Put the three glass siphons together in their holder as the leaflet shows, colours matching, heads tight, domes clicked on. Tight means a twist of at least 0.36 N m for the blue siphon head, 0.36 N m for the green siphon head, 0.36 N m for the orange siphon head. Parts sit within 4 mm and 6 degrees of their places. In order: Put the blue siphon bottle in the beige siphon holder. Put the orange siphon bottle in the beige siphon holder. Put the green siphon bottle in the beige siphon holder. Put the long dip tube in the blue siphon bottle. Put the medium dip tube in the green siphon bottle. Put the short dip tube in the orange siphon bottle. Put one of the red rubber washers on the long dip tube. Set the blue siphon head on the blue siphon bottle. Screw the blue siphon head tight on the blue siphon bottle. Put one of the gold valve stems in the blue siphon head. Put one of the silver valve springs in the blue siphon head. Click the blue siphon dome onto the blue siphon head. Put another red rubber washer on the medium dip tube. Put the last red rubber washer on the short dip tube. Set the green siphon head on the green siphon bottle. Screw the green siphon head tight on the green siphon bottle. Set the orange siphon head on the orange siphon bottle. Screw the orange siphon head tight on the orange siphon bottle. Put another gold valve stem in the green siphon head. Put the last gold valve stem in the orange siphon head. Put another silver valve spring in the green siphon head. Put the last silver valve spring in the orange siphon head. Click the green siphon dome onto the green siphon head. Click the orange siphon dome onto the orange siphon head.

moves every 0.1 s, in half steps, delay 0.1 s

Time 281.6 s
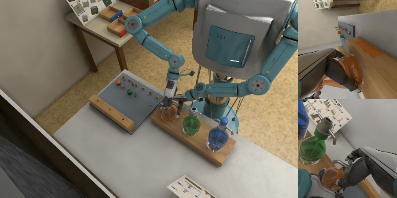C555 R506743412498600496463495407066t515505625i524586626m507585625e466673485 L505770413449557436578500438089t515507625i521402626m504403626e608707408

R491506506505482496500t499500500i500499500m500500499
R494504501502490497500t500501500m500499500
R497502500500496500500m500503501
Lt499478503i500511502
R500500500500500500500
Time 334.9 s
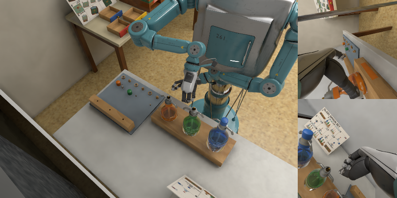C555 R529707391498600496459495409006t515535624i524555625m507556625e478664451 L525763437447557438576500435096t516519619i521387621m504387622e625715410

R521508491
hold
R500504500
hold
hold
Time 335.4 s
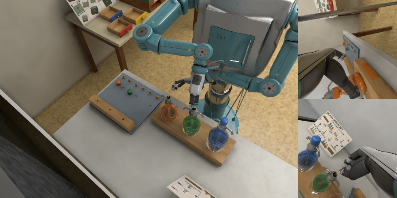C555 R534708389498600495459495409006t515535624i524555625m507556625e480665449 L525763437447557438576500435096t516519619i521387621m504387622e625715410

R500500500
R502506501
R502518501
R502526501
R500526500
R500524500
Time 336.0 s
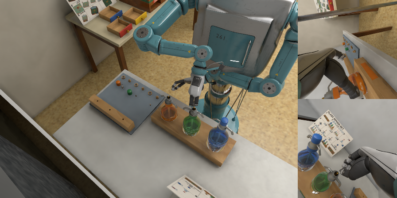C555 R534713389499600495459495409006t515535624i524555625m507556625e480668450 L525763437447557438576500435096t516519619i521387621m504387622e625715410

R500520500500500503500
R500512500
R500504500500500500500
hold
hold
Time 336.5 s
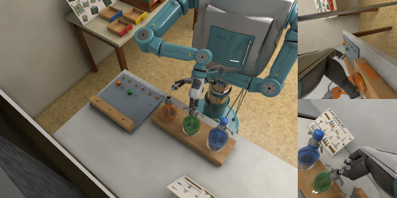C555 R534716389498600495459495409006t515535624i524555625m507556625e480669450 L525763437447557438576500435096t516519619i521387621m504387622e625715410

R500510500
R500520500e502506501
R500524500e500506503
R500522500e500506503
R500520500
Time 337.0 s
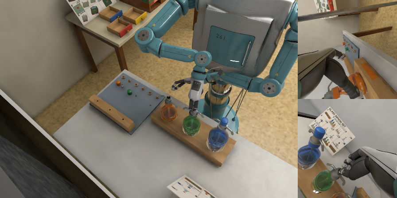C555 R534720389498600495459495409006t515535624i524555625m507556625e481670451 L525763437447557438576500435096t516519619i521387621m504387622e625715410

R500518500
hold
hold
R500500500
hold
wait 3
